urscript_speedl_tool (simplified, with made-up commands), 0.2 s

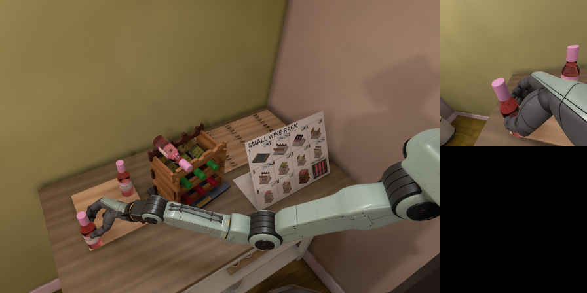R -380 902 510, -65 64 -40, -52 0 85, 38, tips 19 29 148, 30 87 150, 8 85 149, -13 49 76. Base. Camera 1012, 4 70 72, 100 -6 0

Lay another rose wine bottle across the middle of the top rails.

speedl(in_tool([0.045, 0.000, -0.037, 0.00, 0.00, 0.00]), a=5)
rq_move(205)
set_thumb([0.003, 0.007, 0.001])
set_index([0.003, -0.015, 0.000])
set_middle([0.000, -0.012, 0.003])
set_ring([0.000, 0.000, -0.013])
set_base([0.000, 0.000, 0.00])
